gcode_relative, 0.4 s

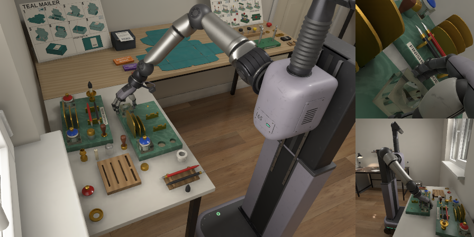R 429 -476 47, 0 0 -100, 100 1 0, 60, tips 13 3 104, 20 75 105, 6 76 106, -8 34 55. Base. Camera 686 493 854, -35 -67 -65, -90 42 6

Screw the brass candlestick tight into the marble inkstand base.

G91 G1 X25.8 Y21.6 Z46.1 A0.1 B-0.1 C1.0 S60.3
